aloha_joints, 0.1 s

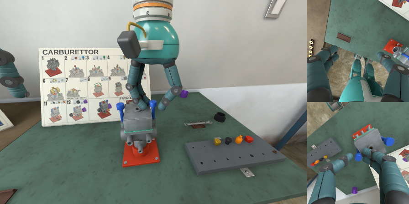R joints 89 41 -70 107 -93 91 -158, 401 -44 170, 1 -1 -100, 48 88 0, 23, tips 0 -21 145, 12 19 147, -12 19 147. L joints 85 79 -67 124 -81 87 -5, 369 239 221, 0 -1 -100, 35 -94 1, 95, tips 0 56 146, 12 -55 147, -12 -56 147. Torso joints 482. Base. Head -9 29. Camera 198 -14 284, 87 -13 -48, -15 -99 0
[1.483, 1.378, -1.162, 2.173, -1.415, 1.523, -0.081, 0.75, 0.000, 0.056, 0.146, 0.012, -0.055, 0.147, -0.012, -0.056, 0.147, 1.550, 0.714, -1.230, 1.866, -1.615, 1.585, -2.752, 0.18, 0.000, -0.021, 0.145, 0.012, 0.019, 0.147, -0.012, 0.019, 0.147, 0.482, 0.000, 0.000, 0.000, -0.150, 0.500]

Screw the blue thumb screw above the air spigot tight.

[1.483, 1.378, -1.162, 2.173, -1.415, 1.523, -0.081, 0.75, 0.000, 0.056, 0.146, 0.012, -0.055, 0.147, -0.012, -0.056, 0.147, 1.549, 0.715, -1.230, 1.866, -1.615, 1.585, -2.748, 0.14, 0.000, -0.017, 0.145, 0.012, 0.014, 0.147, -0.012, 0.014, 0.147, 0.482, 0.000, 0.000, 0.000, -0.147, 0.499]
